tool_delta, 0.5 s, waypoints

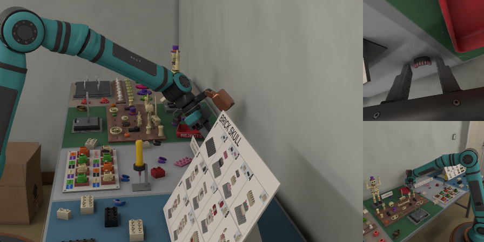R 116 624 1643, 59 78 -22, 34 0 94, 40. Base. Camera 641, 0 32 95, 100 0 0

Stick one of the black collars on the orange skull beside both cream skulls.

R500500500501499500492 B500500500
